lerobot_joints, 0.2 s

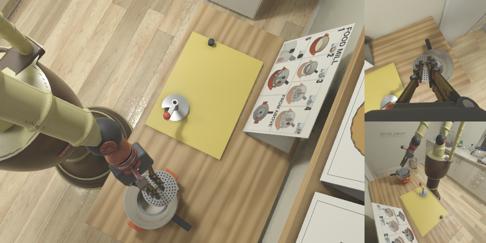R joints -19 -24 72 94 -58 19 -96, 548 99 1142, 52 -11 -85, -21 -98 0, 11. Torso joints 420. Camera 597 149 1988, -12 17 -98, 80 60 0
{"j1.pos": -18.9, "j2.pos": -24.1, "j3.pos": 71.6, "j4.pos": 94.0, "j5.pos": -58.4, "j6.pos": 18.6, "j7.pos": -95.8, "grip.pos": 8, "t1.pos": 419.7}

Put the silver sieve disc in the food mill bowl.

{"j1.pos": -15.7, "j2.pos": -25.2, "j3.pos": 73.2, "j4.pos": 94.0, "j5.pos": -60.4, "j6.pos": 18.5, "j7.pos": -94.6, "grip.pos": 0, "t1.pos": 419.7}
